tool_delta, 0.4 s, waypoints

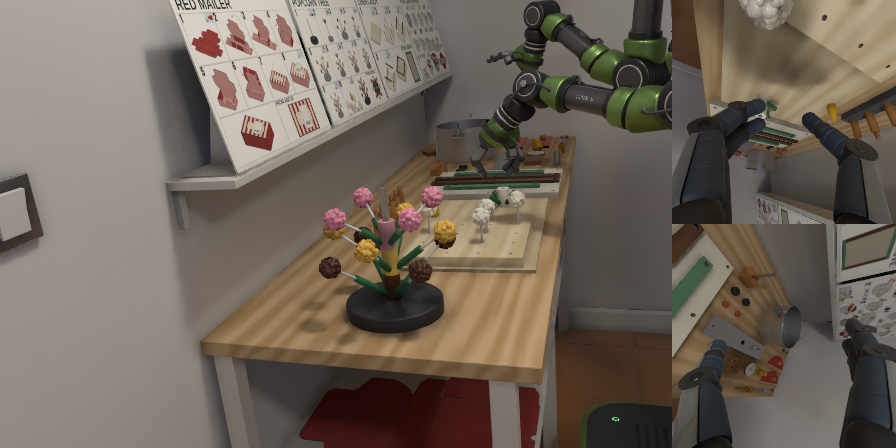R 486 199 1961, -44 52 73, -27 -86 44, 126, tips 0 -75 146, 12 74 147, -12 74 147. L 342 363 1492, 1 86 50, -100 3 -3, 40, tips 0 29 146, 12 -28 147, -12 -28 146. Base. Camera 507, -4 29 96, 99 12 0

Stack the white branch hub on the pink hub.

R499500501500500500500i500500500m500500500 L404449614510507524501t500500500i500500500m500499500
